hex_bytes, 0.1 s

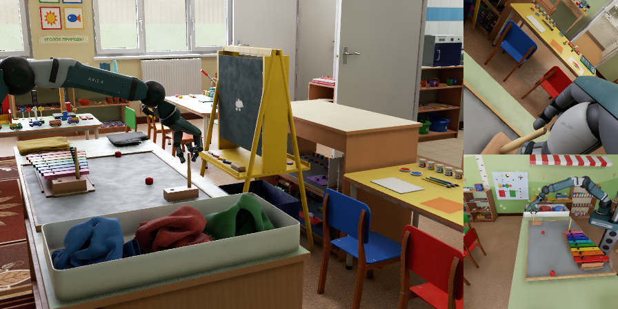R -134 397 1512, 0 100 0, 89 0 46, 10, tips 15 29 124, 15 64 125, 7 44 74. Base. Camera 534, 0 25 97, 100 0 0

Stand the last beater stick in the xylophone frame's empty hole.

7ED815809800800800E66800800800800800800800800800800800800
